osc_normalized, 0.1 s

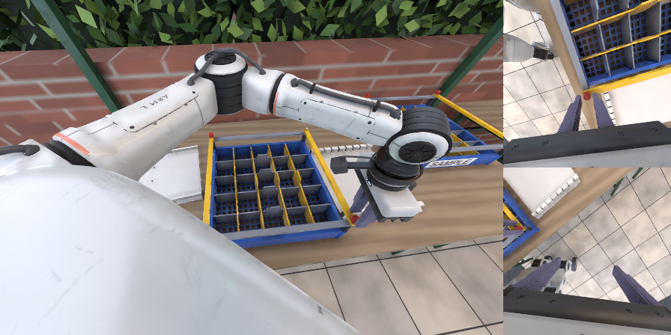R 350 -370 296, 0 1 -100, -8 -100 -1, 128. L 431 -88 145, 9 -15 -98, 86 51 0, 28. Base. Head 33 50. Camera 135 42 548, 54 35 -77, 54 -84 0

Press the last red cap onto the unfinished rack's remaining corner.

[0.000, 0.000, 0.000, 0.000, 0.000, 0.000, -1.00, 0.006, 0.070, 0.105, 0.000, -0.001, 0.055, 0.57, 0.000, 0.000, 0.000, 0.000, 0.000]
